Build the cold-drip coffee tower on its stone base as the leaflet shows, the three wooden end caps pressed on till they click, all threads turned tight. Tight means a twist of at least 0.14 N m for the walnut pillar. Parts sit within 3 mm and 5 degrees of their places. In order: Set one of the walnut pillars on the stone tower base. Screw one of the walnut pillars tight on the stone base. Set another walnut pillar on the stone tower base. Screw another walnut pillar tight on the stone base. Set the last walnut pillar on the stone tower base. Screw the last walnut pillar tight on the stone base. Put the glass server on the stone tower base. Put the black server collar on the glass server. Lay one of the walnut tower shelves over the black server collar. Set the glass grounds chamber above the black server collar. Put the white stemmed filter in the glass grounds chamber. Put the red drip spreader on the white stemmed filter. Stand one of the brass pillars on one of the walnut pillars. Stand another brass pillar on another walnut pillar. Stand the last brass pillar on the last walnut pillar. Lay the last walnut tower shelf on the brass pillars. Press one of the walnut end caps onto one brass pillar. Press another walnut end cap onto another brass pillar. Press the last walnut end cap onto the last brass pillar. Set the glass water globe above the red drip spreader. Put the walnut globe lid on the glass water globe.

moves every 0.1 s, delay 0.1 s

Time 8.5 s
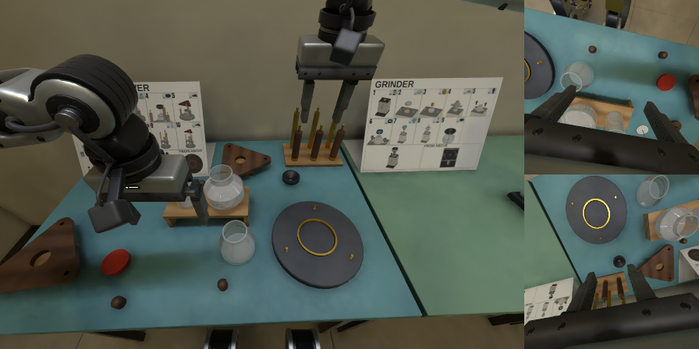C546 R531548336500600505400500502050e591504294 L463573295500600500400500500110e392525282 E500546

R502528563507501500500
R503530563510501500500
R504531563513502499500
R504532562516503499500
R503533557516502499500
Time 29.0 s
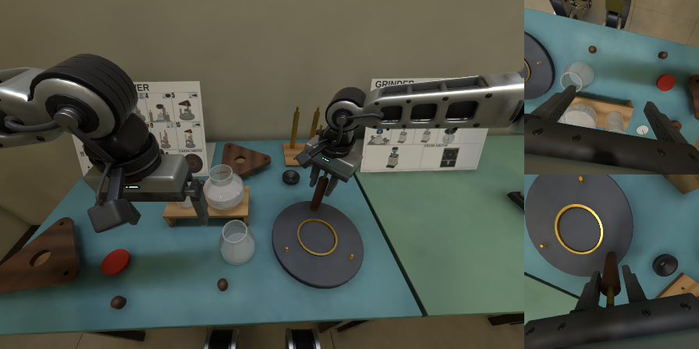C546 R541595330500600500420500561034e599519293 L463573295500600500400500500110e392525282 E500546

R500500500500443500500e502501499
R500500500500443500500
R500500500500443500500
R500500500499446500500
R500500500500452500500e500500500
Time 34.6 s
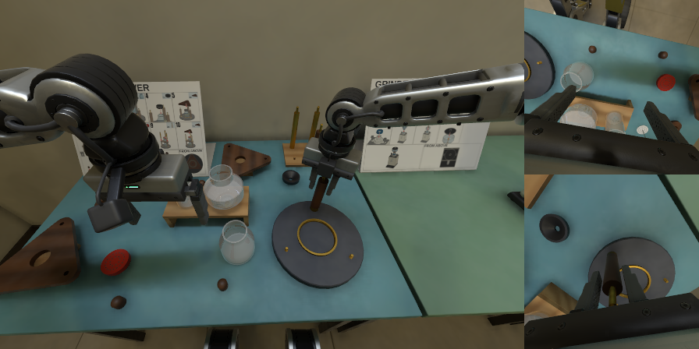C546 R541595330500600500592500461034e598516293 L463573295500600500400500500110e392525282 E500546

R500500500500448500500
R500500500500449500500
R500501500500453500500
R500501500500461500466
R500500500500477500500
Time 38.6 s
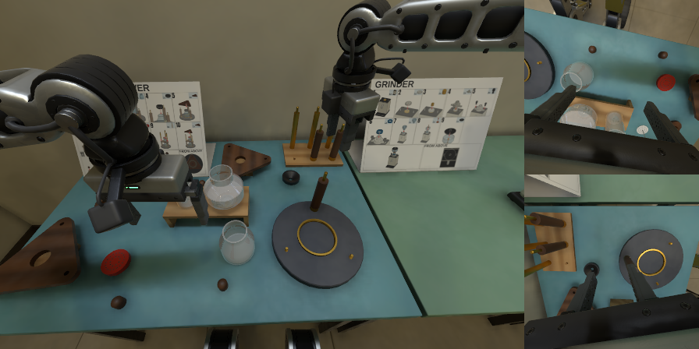C546 R549565345511599504534500406050e594503292 L463573295500600500400500500110e392526282 E500546

R512498564507452492500
R506512566508452493500
R500523564509453494500
R495530560510455496500
R494530547510461498500
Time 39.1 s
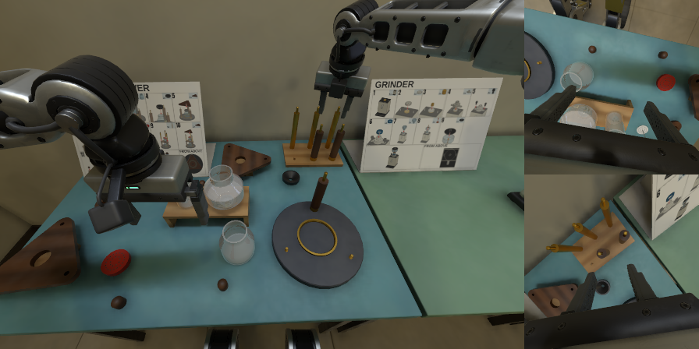C546 R553569379510596527594500467050e583510300 L463574295500600500400500500110e392526282 E500546

R496526528508472499500
R498517513505484500500
hold
R499502501
R499501500501500500500
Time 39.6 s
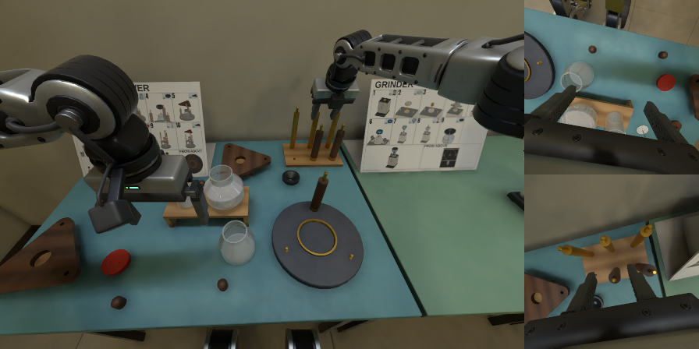C546 R551578389499593537600500502050e579520303 L463574295500600500400500500110e392526282 E500546

hold
hold
R500503498
R500508497
R500514498
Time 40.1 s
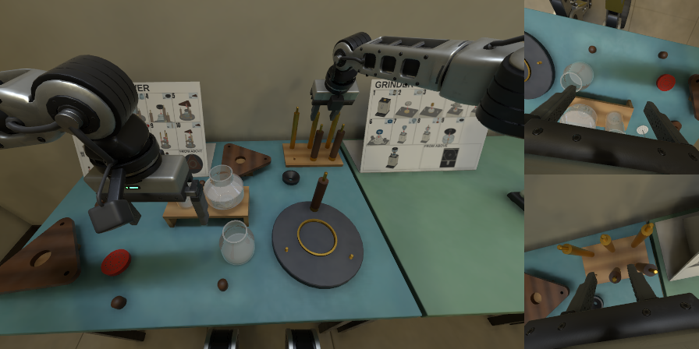C546 R551579389499593538600500502050e580520302 L463574295500600500400500500110e392526282 E500546

R500519499
R500526500
R500532500
R500532500
R500526500
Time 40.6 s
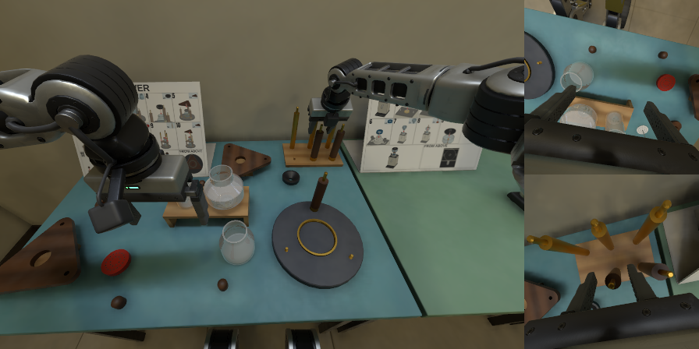C546 R551592388499593538600500502050e580526303 L463574295500600500400500500110e392526282 E500546

R500515500
R500505500
hold
R500500500500500500460
R500500500500500500460
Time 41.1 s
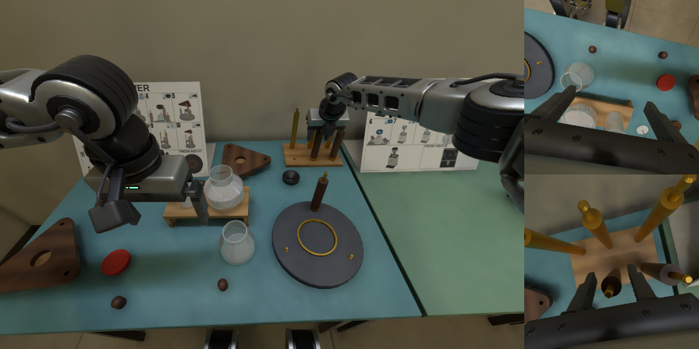C546 R551597389499593538600500502046e579530303 L463574295500600500400500500110e392526282 E500546

R500500500500500500470
hold
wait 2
R500490500
R500481498500498500500
R500478488500488500500
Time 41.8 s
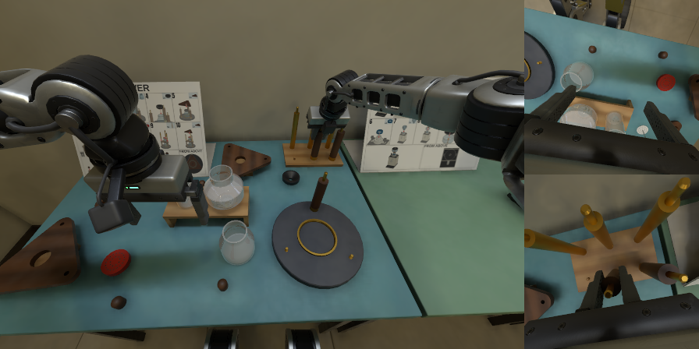C546 R551595388499593538600500502024e579529303 L463574295500600500400500500110e392526282 E500546

R501481475499476500500
R502486457499465500500e549486477
R502491443500458500500e555490469
R503495434500454501500
R503496431499452501500
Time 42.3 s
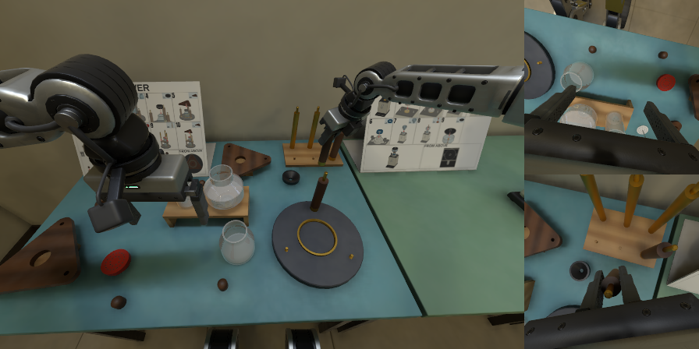C546 R552587368480592532583499555024e599522294 L463574295500600500400500500110e392526282 E500546

R502497428499452500500
R502497428499452500500
R502497428499451500500
R502497428499450500500e518501475
R501498427499450500500
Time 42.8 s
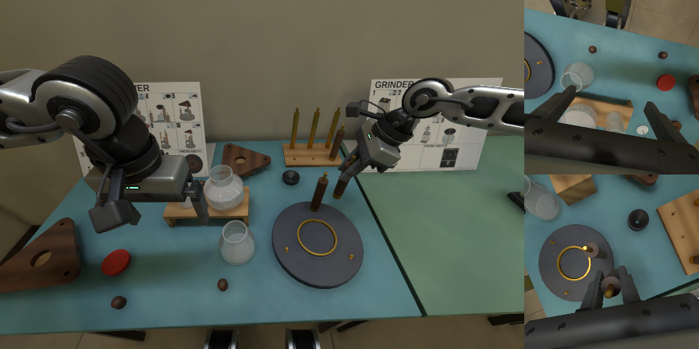C546 R553585330463593504509499600024e619525275 L463574295500600500400500500110e392526282 E500546

R502498428499451500500
R503501433498454500500
R503504442498459500500
R502511461499472500500
R502515480499486500500
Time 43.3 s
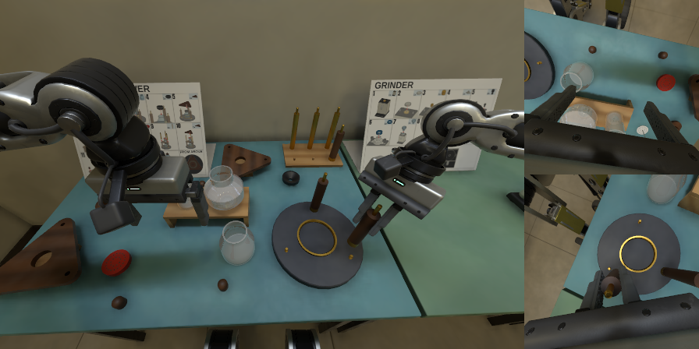C546 R554586296472593475434500575024e625526265 L463574295500600500400500500110e392526282 E500546

R501512493499494500500
hold
hold
hold
R500502500
R500504499
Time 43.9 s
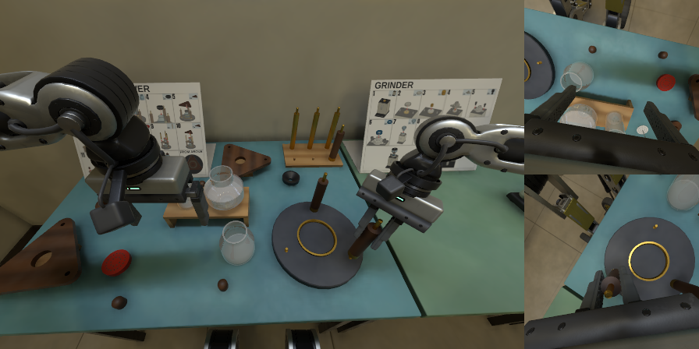C546 R554590293474593473428500569024e625528265 L463574295500600500400500500110e392526282 E500546

R500505499
R500506500
R500508500
R500509500e500499502
hold
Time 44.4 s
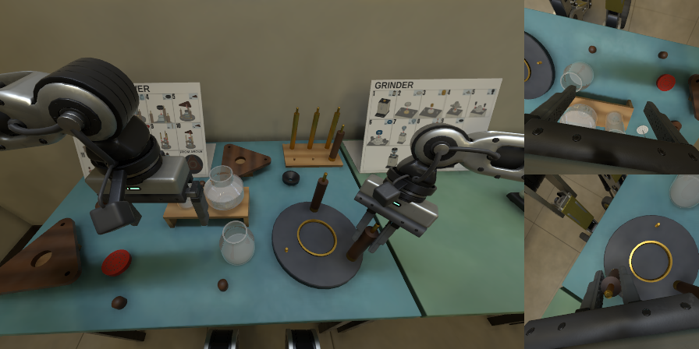C546 R554594293474593472428500569024e625529265 L463574295500600500400500500110e392526282 E500546

R500501500
hold
hold
R500501500500500500514
hold
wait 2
